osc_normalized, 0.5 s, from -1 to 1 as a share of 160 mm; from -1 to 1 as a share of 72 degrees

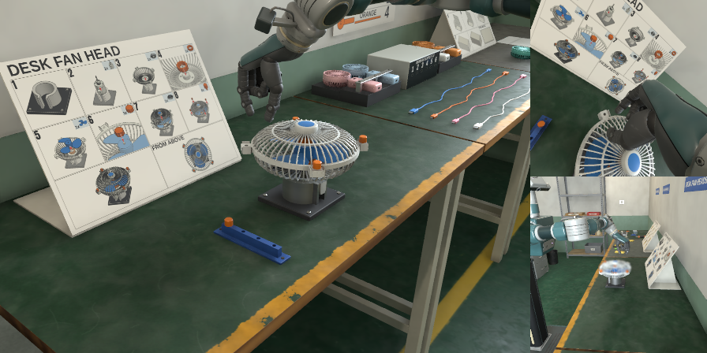R 564 96 186, 0 1 -100, 100 -3 0, 15, tips 15 26 124, 15 68 126, 7 43 74, -10 40 66, -22 39 60. Base. Camera -6 750 478, 58 -69 -43, -76 -65 2

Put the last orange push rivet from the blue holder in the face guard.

[-0.161, 0.588, -0.432, -0.003, 0.002, -0.500, 0.68, 0.000, 0.000, 0.000, 0.000, 0.000, 0.000, 0.000, 0.000, 0.000, 0.000, 0.000, 0.000, 0.000, 0.000, 0.000, 0.000, 0.000, 0.000]
